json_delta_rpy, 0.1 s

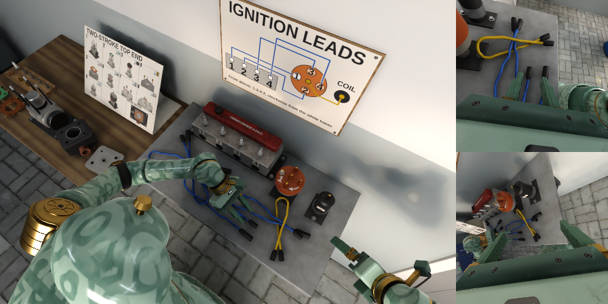R 433 -337 210, 42 48 -77, -4 -84 -55, 110. L 424 -39 59, -5 -71 -70, -100 8 0, 35. Base. Camera 160 -168 948, 41 29 -86, 56 -83 -1

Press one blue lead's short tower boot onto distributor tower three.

{"left": {"position": {"x": 0.5, "y": -7.1, "z": -9.3}, "rotation": {"roll": -0.2, "pitch": -0.1, "yaw": 0.1}}}
